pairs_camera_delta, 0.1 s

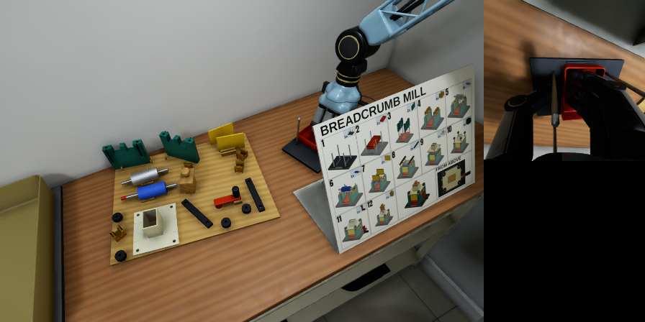R 280 -86 868, -2 73 68, -75 44 -49, 15, tips 0 -21 175, 30 18 178, 0 18 178, -30 18 178. Base. Camera 653, -8 -67 -74

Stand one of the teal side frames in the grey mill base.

position x=-1 y=-6 z=-6 thumb thumb_x=+0 thumb_y=+0 thumb_z=+0 index index_x=+0 index_y=+0 index_z=+0 middle middle_x=+0 middle_y=+0 middle_z=+0 ring ring_x=+0 ring_y=+0 ring_z=+0
